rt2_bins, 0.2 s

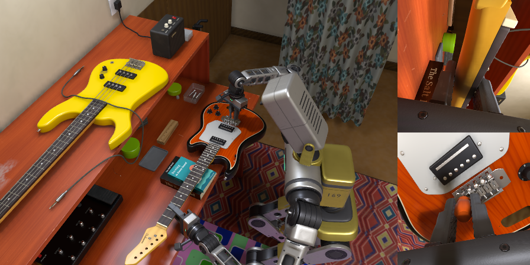R 324 -368 110, 3 5 -100, 75 -66 -1, 19. L 518 145 85, 78 -63 -1, -3 -5 100, 22. Base. Camera 263 916 1368, 12 -67 -73, -99 -15 -3

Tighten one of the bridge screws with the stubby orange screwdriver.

0 128 128 128 128 128 128 254 128 128 128 128 128 128 255 128 128 128
